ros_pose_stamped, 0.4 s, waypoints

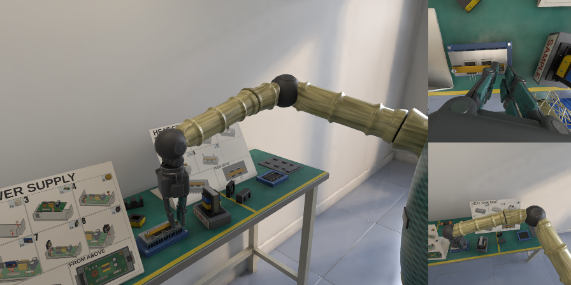R 780 118 71, 1 0 -100, -69 -73 0, 15. Base. Camera 359 738 566, 40 -85 -33, -91 -42 -2
pose: {position: {x: 0.7805, y: 0.1175, z: 0.0715}, orientation: {x: -0.930, y: 0.369, z: -0.003, w: 0.001}}
gripper: {position: 0.0152}
base: {forward: 0.0000, left: 0.0000, turn_left: 0.000}

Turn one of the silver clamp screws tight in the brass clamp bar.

pose: {position: {x: 0.7768, y: 0.1067, z: 0.0715}, orientation: {x: -0.999, y: -0.040, z: -0.001, w: -0.002}}
